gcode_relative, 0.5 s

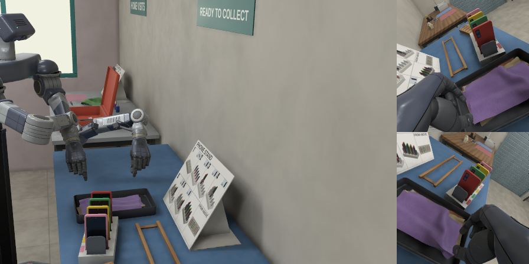R 410 -109 136, 15 9 -98, 52 -86 0, 13, tips 15 28 124, 15 66 126, 7 44 74, -10 40 66, -22 39 60. L 582 -11 136, -15 -9 -99, -52 86 0, 13, tips 15 -27 125, 15 -67 125, 7 -44 74, -10 -40 66, -22 -39 60. Base. Camera 1176 -1644 820, -19 94 -28, 98 21 4

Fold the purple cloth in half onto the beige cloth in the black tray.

T1 G91 G1 X-10.5 Y18.2 Z38.0 A0.1 B0.1 C3.6 S32.2
T1 M100 (thumb) -0.2 -8.9 0.1
T1 M100 (index) 0.1 8.8 0.1
T2 G91 G1 X-15.3 Y29.3 Z37.9 A0.0 B-0.1 C3.6 S32.5
T2 M100 (thumb) -0.1 8.5 0.1
T2 M100 (index) 0.1 -8.5 0.1
